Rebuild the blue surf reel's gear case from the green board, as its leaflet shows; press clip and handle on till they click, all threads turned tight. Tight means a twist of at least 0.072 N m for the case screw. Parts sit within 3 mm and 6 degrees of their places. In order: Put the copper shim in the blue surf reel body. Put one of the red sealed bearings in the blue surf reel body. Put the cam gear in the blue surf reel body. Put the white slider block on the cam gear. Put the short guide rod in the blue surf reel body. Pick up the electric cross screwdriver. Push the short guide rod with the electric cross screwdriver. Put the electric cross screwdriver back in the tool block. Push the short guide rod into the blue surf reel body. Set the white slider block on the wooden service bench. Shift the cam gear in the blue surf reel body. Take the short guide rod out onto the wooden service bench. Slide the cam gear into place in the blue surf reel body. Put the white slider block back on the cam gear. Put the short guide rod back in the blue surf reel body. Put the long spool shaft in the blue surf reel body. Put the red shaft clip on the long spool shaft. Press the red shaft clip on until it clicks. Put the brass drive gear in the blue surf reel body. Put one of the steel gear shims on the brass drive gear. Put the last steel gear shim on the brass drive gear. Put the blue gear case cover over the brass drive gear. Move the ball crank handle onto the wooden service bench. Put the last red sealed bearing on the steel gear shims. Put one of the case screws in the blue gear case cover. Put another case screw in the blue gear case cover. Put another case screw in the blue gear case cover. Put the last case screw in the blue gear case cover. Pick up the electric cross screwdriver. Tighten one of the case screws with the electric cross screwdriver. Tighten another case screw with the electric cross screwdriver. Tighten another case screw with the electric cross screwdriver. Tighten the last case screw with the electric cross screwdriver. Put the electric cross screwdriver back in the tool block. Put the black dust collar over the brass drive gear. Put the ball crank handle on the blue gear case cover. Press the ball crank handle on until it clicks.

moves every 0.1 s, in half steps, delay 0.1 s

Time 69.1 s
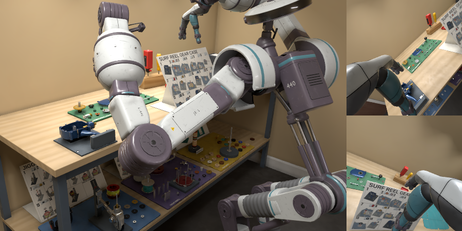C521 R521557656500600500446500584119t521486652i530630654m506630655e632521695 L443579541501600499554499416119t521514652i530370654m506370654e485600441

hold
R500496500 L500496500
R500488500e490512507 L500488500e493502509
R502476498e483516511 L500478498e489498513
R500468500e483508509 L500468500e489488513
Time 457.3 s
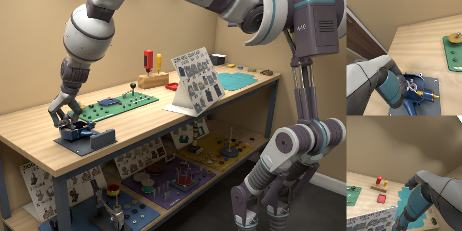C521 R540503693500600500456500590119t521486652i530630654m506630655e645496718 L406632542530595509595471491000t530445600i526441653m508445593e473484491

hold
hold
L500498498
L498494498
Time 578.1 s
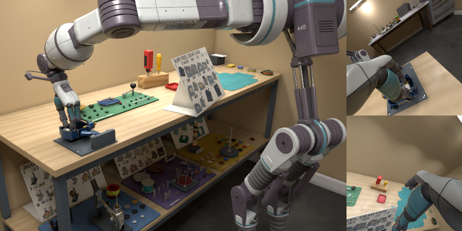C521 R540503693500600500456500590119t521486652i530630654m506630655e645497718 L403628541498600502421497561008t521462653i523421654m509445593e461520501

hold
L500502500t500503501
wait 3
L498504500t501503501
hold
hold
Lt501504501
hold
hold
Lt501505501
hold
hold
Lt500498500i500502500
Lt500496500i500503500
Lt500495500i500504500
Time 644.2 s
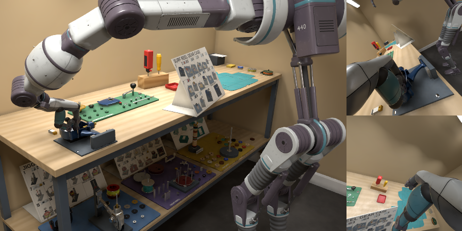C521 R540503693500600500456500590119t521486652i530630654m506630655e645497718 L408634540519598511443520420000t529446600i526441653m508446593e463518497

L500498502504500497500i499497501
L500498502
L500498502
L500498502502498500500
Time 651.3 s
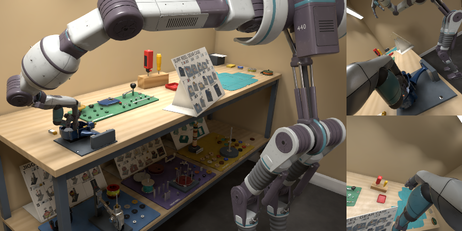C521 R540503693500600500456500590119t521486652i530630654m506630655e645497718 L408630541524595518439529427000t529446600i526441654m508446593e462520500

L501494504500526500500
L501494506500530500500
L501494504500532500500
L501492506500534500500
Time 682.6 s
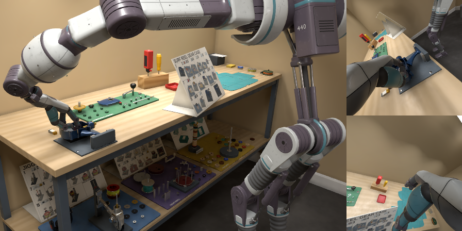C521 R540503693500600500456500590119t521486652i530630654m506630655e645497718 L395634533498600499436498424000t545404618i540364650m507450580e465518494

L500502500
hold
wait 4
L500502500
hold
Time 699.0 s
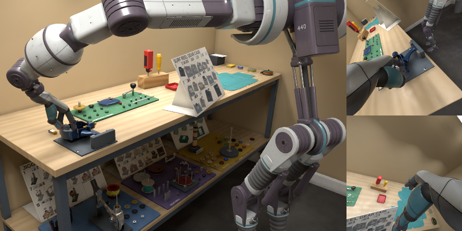C521 R540503693500600500456500590119t521486652i530630654m506630655e645497718 L393632528491598481437480425000t545404618i540363650m507450580e467516491

Li500501500
hold
hold
Li500501500
L500502500
hold
hold
L500502500
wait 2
L500502500
L502502502
hold
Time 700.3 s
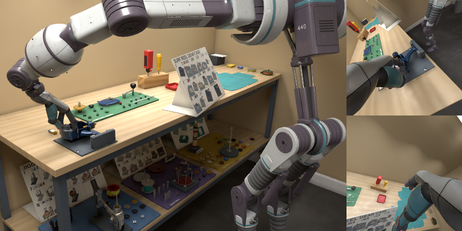C521 R540503693500600500456500590119t521486652i530630654m506630655e645497718 L393632528491598481437480425000t545404618i540364649m507450580e467516491

L500502500
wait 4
L500502502i500500501
hold
Li499499500
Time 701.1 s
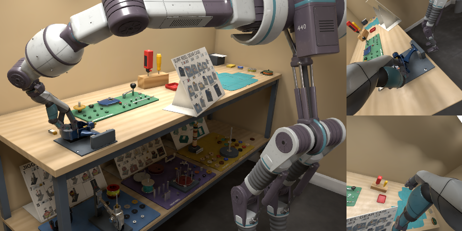C521 R540503693500600500456500590119t521486652i530630654m506630655e645497718 L393632529491598481437480425000t545404618i540365650m507450580e467516491

hold
Li500498499
hold
Li500497499
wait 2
L502502502
Li500497499
Li500496498
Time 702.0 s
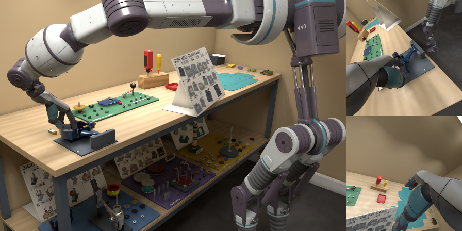C521 R540503693500600500456500590119t521486652i530630654m506630655e645497718 L393632529491598481437480425000t545404618i540365650m507450580e467516490

hold
hold
L500502502i501495498
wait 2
Li501495498
L500500502
Li501494498
L502498502
L502496502
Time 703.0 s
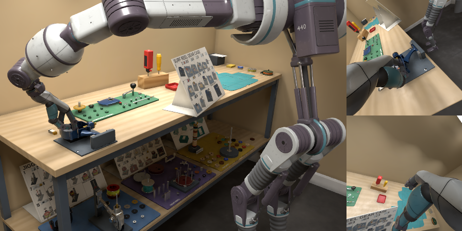C521 R540503693500600500456500590119t521486652i530630654m506630655e645497718 L393632529491598481437480425000t545404618i540365650m507450580e467516490

hold
L501496504
hold
L503498504500500500500
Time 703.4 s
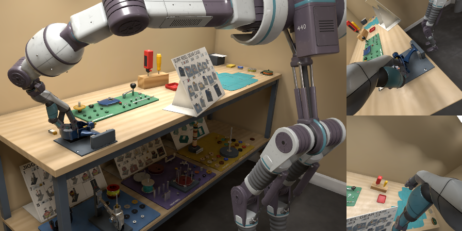C521 R540503693500600500456500590119t521486652i530630654m506630655e645497718 L393631528490598481437479425000t545404618i540364650m507450580e467516490

L502500502i500495497
hold
hold
hold
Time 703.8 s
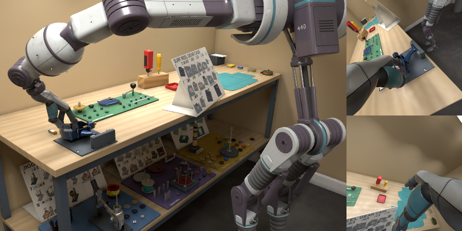C521 R540503693500600500456500590119t521486652i530630654m506630655e645497718 L393631528490598481437479425000t545404618i540363649m507450580e467516490

Li500497499
L500498502
L500496502502500498500
L502494502i500498500
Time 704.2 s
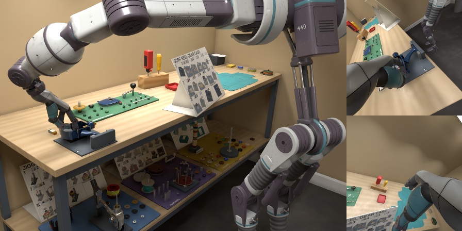C521 R540503693500600500456500590119t521486652i530630654m506630655e645497718 L393631529491598481437479425000t545404618i540363649m507450580e467516490

Li500500501
L500496500502500500500i500503501
Li500503501
hold
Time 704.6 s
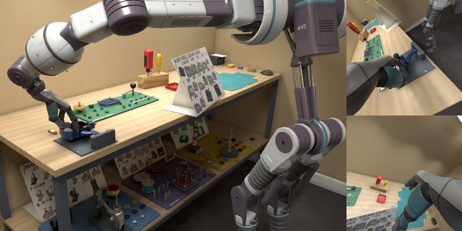C521 R540503693500600500456500590119t521486652i530630654m506630655e645497718 L394630529491598482436481425000t545404618i540362649m507450580e467516490

hold
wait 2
L500500498504500501500
L499502496507500503500
L496506491510500498500
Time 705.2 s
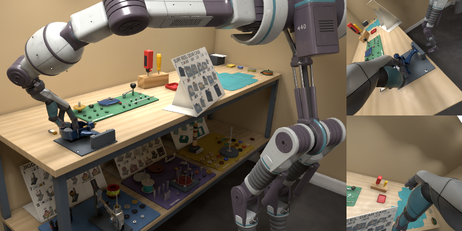C521 R540503693500600500456500590119t521486652i530630654m506630655e645497718 L394630529491598483436482425000t545404618i540364649m507450580e468516489

L494510491511500494500
L493514493511500492500
L495516495511500492500
L498514498
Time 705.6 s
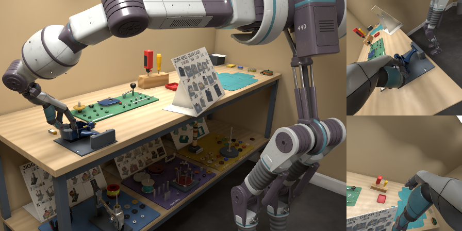C521 R540503693500600500456500590119t521486652i530630654m506630655e645497718 L393632527494599491436489424000t545404618i540364649m507450580e466517492

L500510500502500498500
L500506498
L500504500
hold
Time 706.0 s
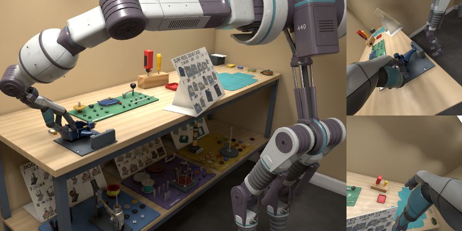C521 R540503693500600500456500590119t521486652i530630654m506630655e645497718 L392634527497600494436493423000t545404618i540364649m507450580e464519495

L500502502
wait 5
L500502500
Li500501500
hold
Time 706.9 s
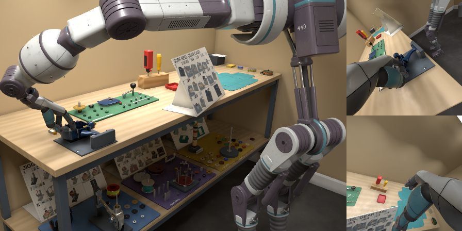C521 R540503693500600500456500590119t521486652i530630654m506630655e645497718 L393635527497600494436493423000t545404618i540364649m507450580e464519495

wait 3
Li499501501
hold
hold
L500500502
L503500504
hold
Li500499500
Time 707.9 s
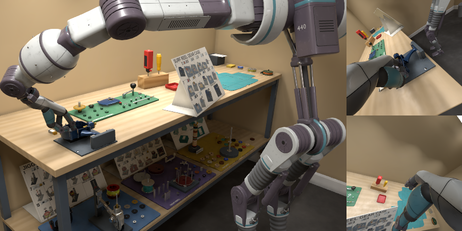C521 R540503693500600500456500590119t521486652i530630654m506630655e645497718 L393635528497600494436493423000t545404618i539365650m507450580e464519495

hold
Li501499500
Li501499499
Li501498499
L500502500
Li500499500
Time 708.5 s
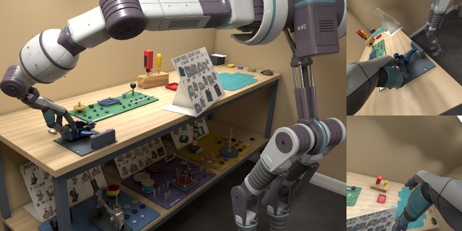C521 R540503693500600500456500590119t521486652i530630654m506630655e645497718 L393635528497600494436493423000t545404618i540364650m507450580e464519495

hold
hold
L500502502i501499499
Li501498499
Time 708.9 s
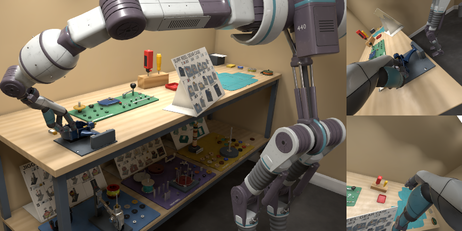C521 R540503693500600500456500590119t521486652i530630654m506630655e645497718 L393635528497600494436493423000t545404618i540364650m507450580e464519495

hold
L502500502i500498499
hold
hold
